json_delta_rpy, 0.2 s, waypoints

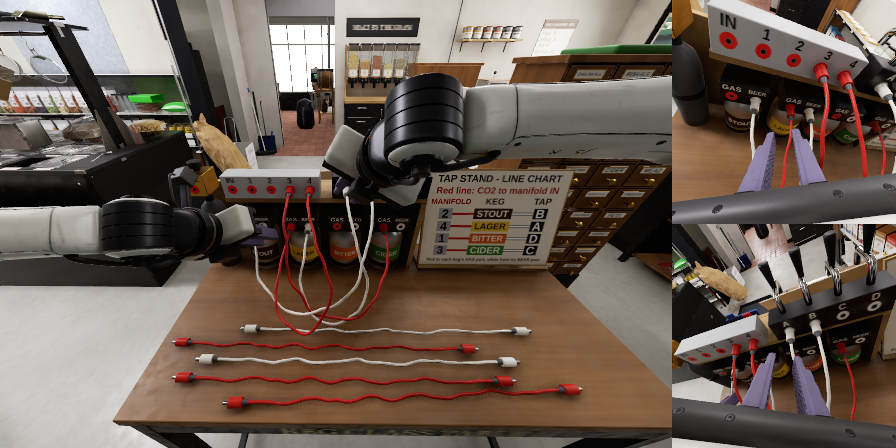R 557 -23 330, 76 19 -63, -16 -87 -46, 27. L 554 158 219, 73 -25 -63, 6 -90 43, 27. Base. Head 0 35. Camera 158 0 533, 82 0 -57, 0 -100 0

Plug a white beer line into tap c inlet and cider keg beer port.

{"right": {"position": {"x": -19.0, "y": -52.1, "z": -10.7}, "rotation": {"roll": -3.6, "pitch": 1.2, "yaw": -9.0}, "grip": 0.24}, "left": {"position": {"x": -27.3, "y": 9.8, "z": 13.0}, "rotation": {"roll": 0.5, "pitch": 0.0, "yaw": 7.0}}, "base": {"forward": -0.1, "left": 0.0, "turn_left": 0.0}}
